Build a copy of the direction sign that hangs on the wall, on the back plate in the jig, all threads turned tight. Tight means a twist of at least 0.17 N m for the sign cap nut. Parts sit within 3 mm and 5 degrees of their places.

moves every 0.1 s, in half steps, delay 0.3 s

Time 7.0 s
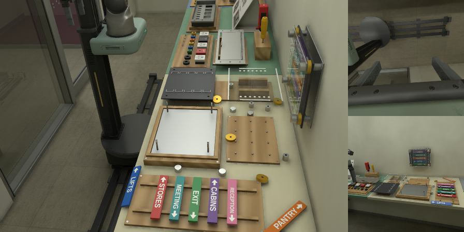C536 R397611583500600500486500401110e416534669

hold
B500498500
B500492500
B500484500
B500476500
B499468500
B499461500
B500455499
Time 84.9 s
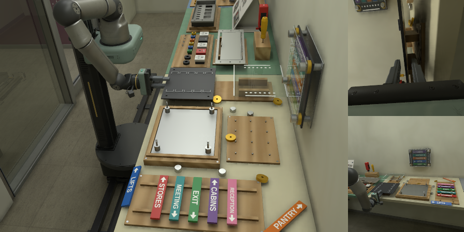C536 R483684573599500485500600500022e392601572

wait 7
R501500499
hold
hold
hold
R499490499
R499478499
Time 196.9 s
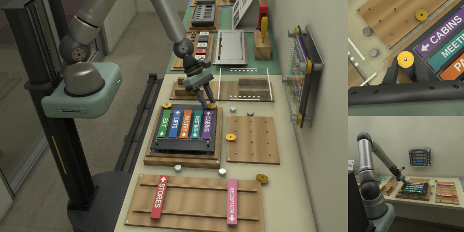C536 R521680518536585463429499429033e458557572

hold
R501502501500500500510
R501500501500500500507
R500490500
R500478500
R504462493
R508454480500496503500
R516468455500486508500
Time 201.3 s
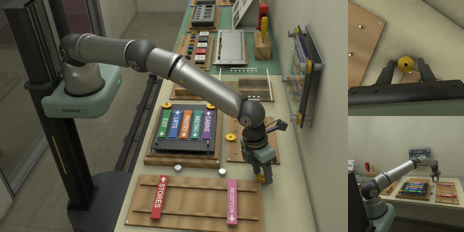C536 R554692435521597492539484409050e469609486

hold
hold
hold
R500500500500500500460
R500500500500500500460
R500500500500500500490
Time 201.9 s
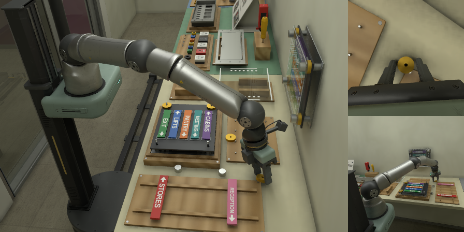C536 R554692435521597492539484409044e469609486

R500500500500500500490
R500500500500500500490
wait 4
R500488500
R497474500
R490452505
R481438512
R459440527508492497500
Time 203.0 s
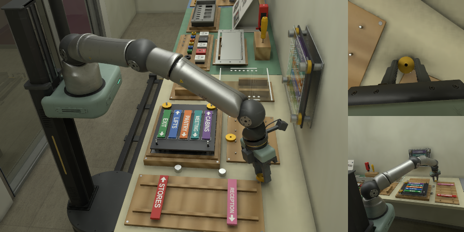C536 R554691435521597492539484409035e469609486

R438454547515484495500
R423468557518478492500
R420480567522476490500
R417484568522476490500
R418484566521476489500
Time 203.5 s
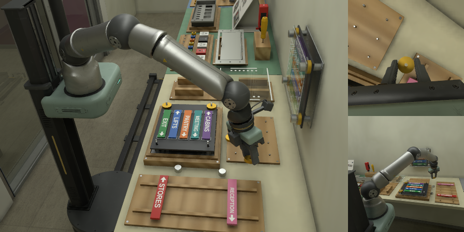C536 R543677442524597500545489412035e459589485

R426484560519478488500
R439488550517482491500
R456492536511488494500
R474494522507492495500
R488498510
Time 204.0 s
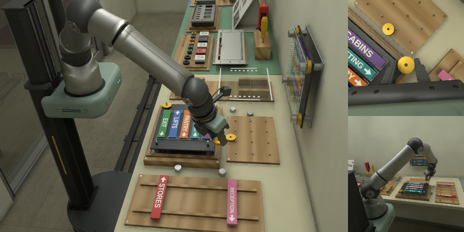C536 R523673459531593521561497421035e434572479

R497500503503498500500
hold
hold
R499500499
R497502497
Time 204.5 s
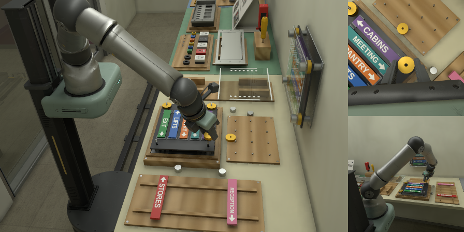C536 R517671464533590529566500425035e427570478

R494506495
R493506493
R494506495
R497510497
R499512499
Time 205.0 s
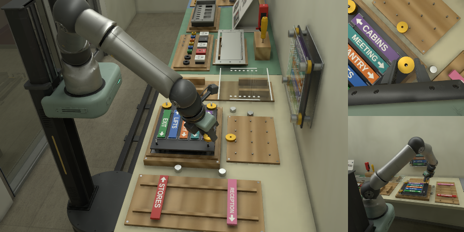C536 R516672463533590529566500425035e427570477

R500510500
R500510500
R500510500
R500508500
hold
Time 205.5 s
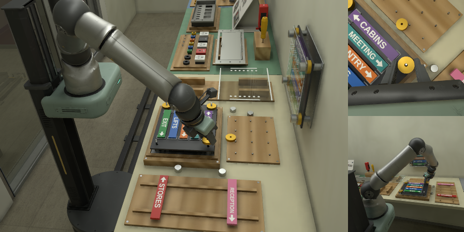C536 R515675463533590529566500425035e427572476

hold
hold
R500506500
R500514500
R500516500
R500514500500500500510
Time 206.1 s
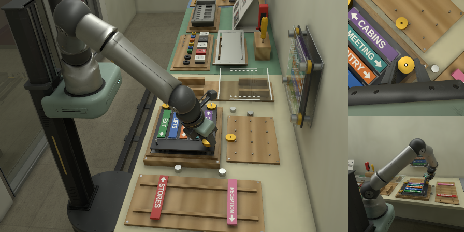C536 R515676463533590529566500425035e427573476

R500510500500500500507
hold
hold
R500496500
R500488500
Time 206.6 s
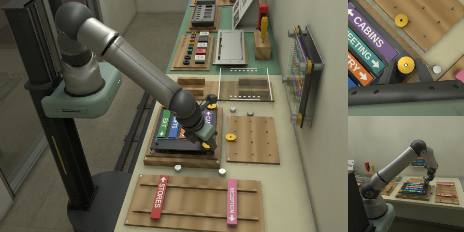C536 R515680463533590529567500425042e428575474

R501478501
R506464505499502501500
R512458511499504504503
R518474519498512511500
R524496524495520520503
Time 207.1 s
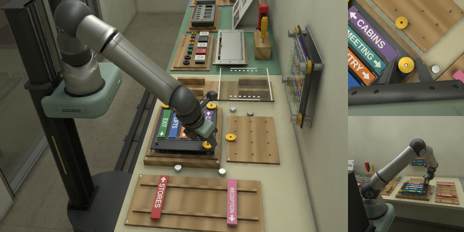C536 R515676463533590529566500425042e427573475

R528508531491524524500
R531512534490526523500
R533512535490526520500
R533512535488526522503
R533512535488526522500
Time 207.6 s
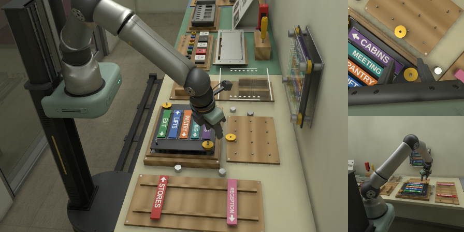C536 R521672468524595521555505417046e437567486

R533512535488526519500
R528512531488524516500
R524508524488520513500
R516506518492514509500
R509504511495508506500
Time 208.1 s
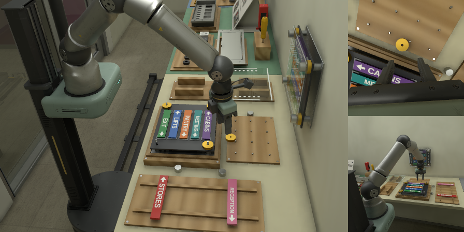C536 R531676479506600506529504404049e455567500

R503502506
hold
hold
R500510500
R500522500
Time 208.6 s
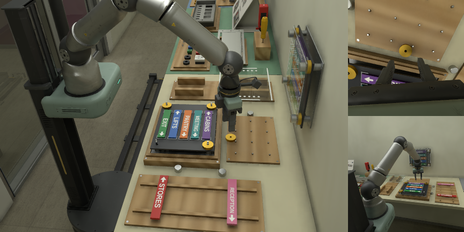C536 R534677483500600500519500402049e462569508

R503536500
R503546500503498500500e512526484
R501546501e511526483
R500538500500500500500e509520490
R500530500
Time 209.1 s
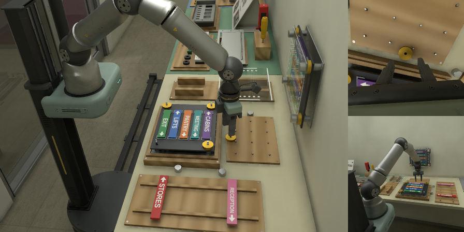C536 R534682483500600500519500402049e464571507

R500524500
hold
R500502500
R500500500500500500494
hold
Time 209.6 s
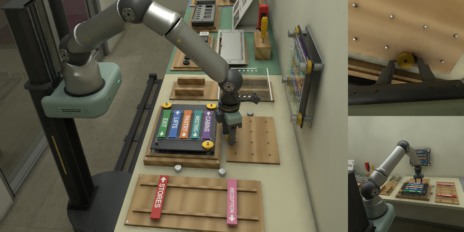C536 R534692483500600501520501402049e467577504

R500500500500500500460
R500500500500500500460
R500500500500500500490
R500500500500500500490
R500500500500500500490
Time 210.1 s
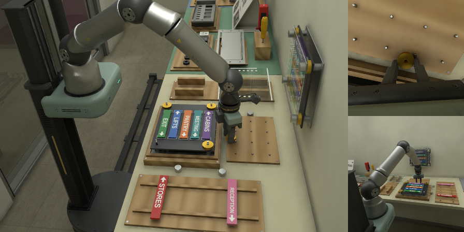C536 R534692483500600501520501402033e467577504

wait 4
R500490500
R500478500
R499458499
R494442497
R469442493500498500500
R440450486
R420468481500496500500
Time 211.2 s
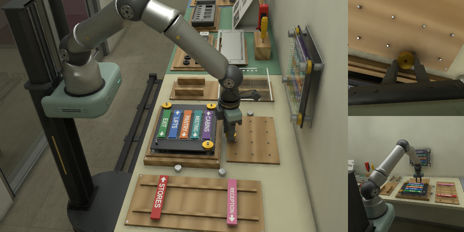C536 R534687483500600501520500402033e465574505

R410484480
R408490479501496501500
R407490477500496500500
R407492477500496500500
R406492479501496501500
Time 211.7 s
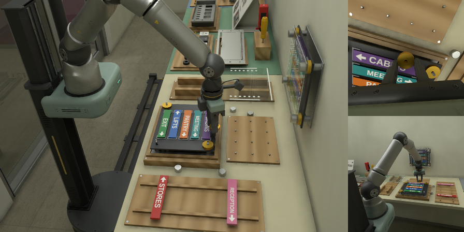C536 R517676479501600500522500403033e452561505

R406492479501496501500
R408492479499496501500
R420492481
R436492485500498500500
R456496489
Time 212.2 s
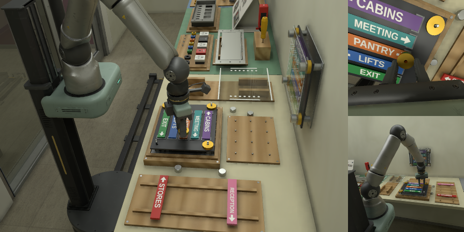C536 R491674473501600501527501404033e435551504

R474498493
R489498498
R496498499
hold
hold
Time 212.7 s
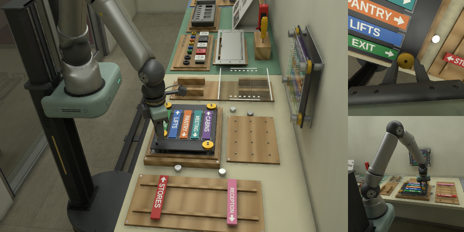C536 R475673469501600500528500404033e427547505

R500500500500498500500
R496502499
R491502498
R490502496
R490502496
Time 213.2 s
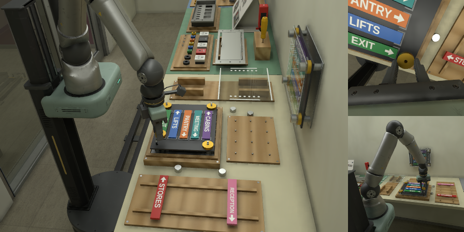C536 R475672469500600500529500404033e426547506

R489504498
R489504498
R491504498
R496506499
R499510499
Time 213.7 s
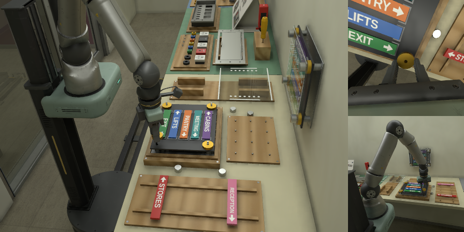C536 R472673468500600500529500404033e425546505

R500510500
R500510500
R500510500
R500508500
hold
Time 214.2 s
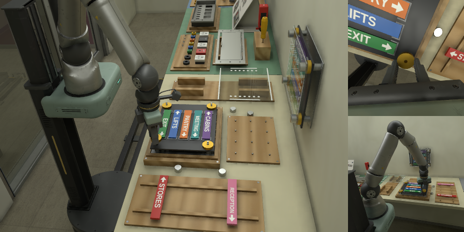C536 R471676468500600500529500404033e426547504

hold
R500506500
R500514500
R500516500
R500514500500500500510
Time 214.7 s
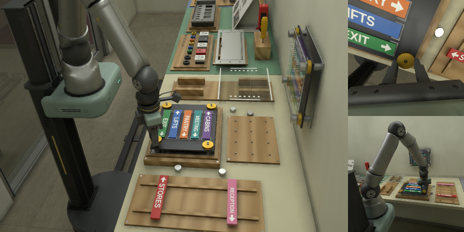C536 R471677468500600500529500404033e426548503

R500510500500500500509
hold
hold
R500496500
R500488500
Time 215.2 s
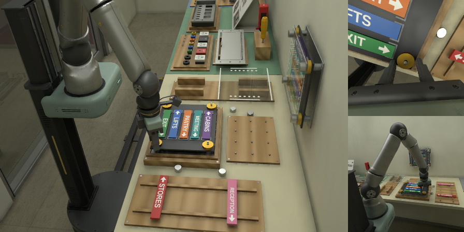C536 R471681468500600500529500404042e428550501

R501476501
R506460500499502499500
R508448497496504499500
R510460492487512494500
R511480491478518488500
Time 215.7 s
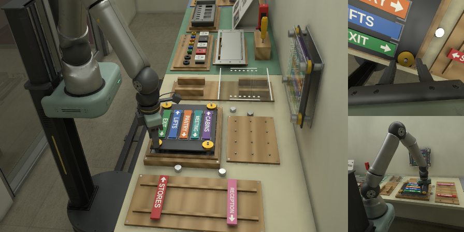C536 R471677468500600500529500404042e427548503

R512488492477522487500
R515488492477522484500
R517488491475520483500
R515488489475520483500
R515490489479520484500
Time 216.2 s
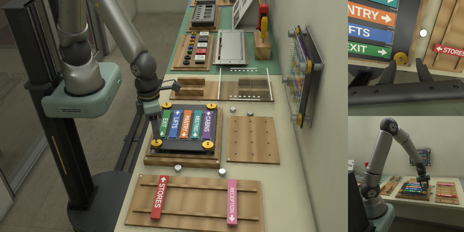C536 R474669466508598483513482402042e425543513

R517490491482518484500
R517492491484514485500
R517494494485514487500
R517494494487514485500
R517492494488514481500
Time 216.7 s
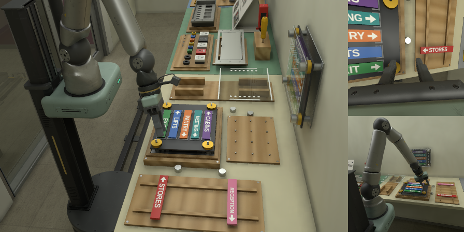C536 R479666463519590462491463408042e431540526

R515492492495516476500
R517494494502516472500e516508515
R515496495504518469500e512506508
R518496498504518469500
R518496495507516469500
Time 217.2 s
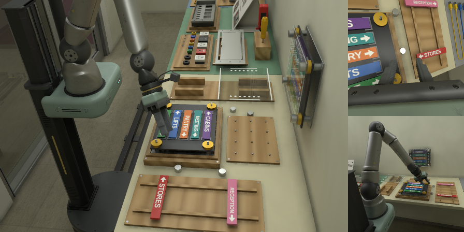C536 R483664461529582451470459414042e443543539

R515496495507514469500
R517496496507514469500
R518496498510514468500
R518496495510516468500
R518494495510514468500
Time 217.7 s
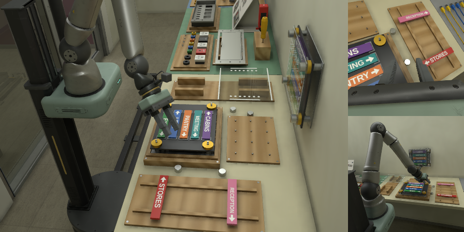C536 R488663460545574450447476419042e444544538

R521496498510512468500
R518496495513512468500
R520496496513512468500
R520496496513512468500
R520496496513510468500
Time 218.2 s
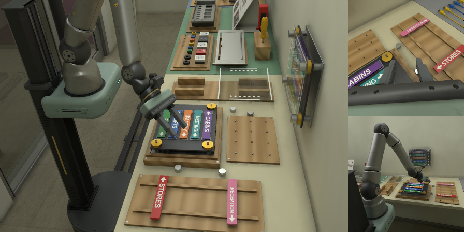C536 R493662459557564449434500425042e446546532

R518496495514508467500e516516477
R517496496516508468500
R518496498514508470500
R518496495516508468500
R517498496517506469500
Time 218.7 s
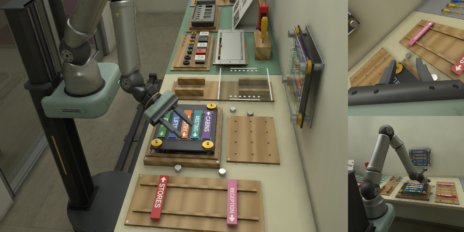C536 R499661458571549450431534436042e449549526

R515496498517504469500
R515496498521502471504
R515498498526498475500
R514500499526494478505
R516500501527492479500
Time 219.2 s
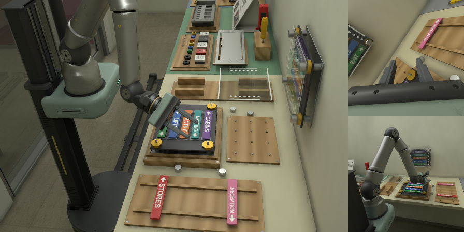C536 R503660457580536452440560446042e451554518

R516498501529492480503
R513498501529492480500
R513500501529492480504
R514500499529492480500
R513498501529492480503
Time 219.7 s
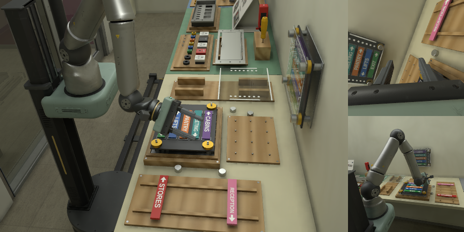C536 R508659457589528465460585465054e450557509

R513498501529492480500
R513498501527492482503e502520472
R510500501525492485500e502520477
R508500500519492488500
R506500500512494492500
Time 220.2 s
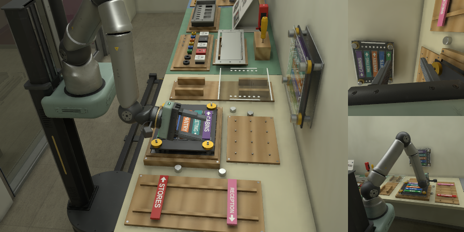C536 R512659457596518479479597489064e448562499

R503498500507498495500
hold
hold
hold
B500504500
